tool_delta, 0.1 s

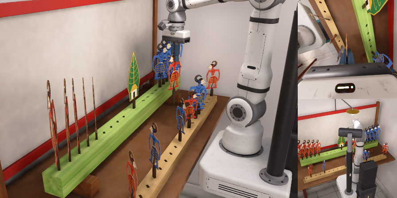R 113 329 1268, 0 100 0, -76 0 65, 2. Base. Camera 1468, 0 38 93, 100 0 0

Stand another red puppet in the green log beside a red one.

R568505493501501482498
